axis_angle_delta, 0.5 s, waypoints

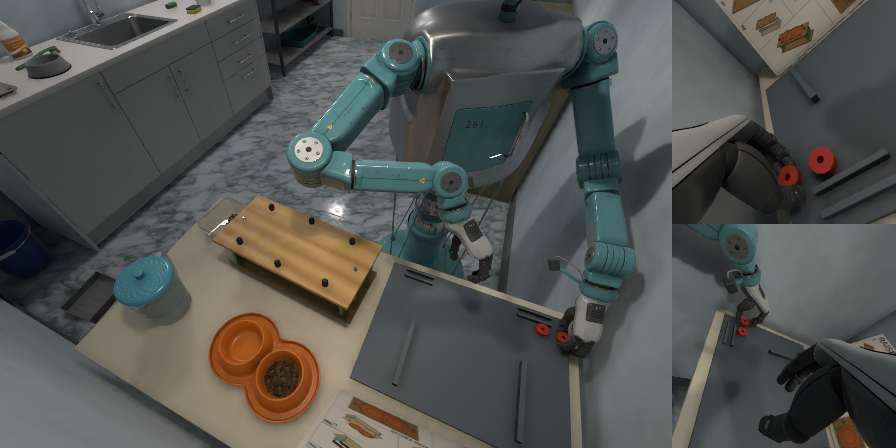R 422 -148 173, 0 0 -100, 92 39 0, 44, tips 15 18 125, 21 77 125, 4 77 125. L 581 76 23, 0 0 -100, -91 41 0, 22, tips 15 -25 124, 21 -62 125, 4 -62 125. Base. Camera 764 -489 787, -65 8 -76, 17 99 -3

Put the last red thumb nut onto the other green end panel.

right position: 1.0 1.5 -0.3; rotation: 0.02 0.02 1.00 1.0; gripper: 4.4; thumb: 0.0 0.0 0.0; index: 0.0 0.1 0.0; middle: 0.0 0.0 0.0
left position: 1.1 -1.0 4.9; rotation: 0.01 0.04 1.00 2.0; gripper: 0.7; thumb: 0.1 -1.4 -0.3; index: 0.0 0.9 -0.3; middle: 0.0 0.4 -0.2
base: 0.0 0.0 0.0
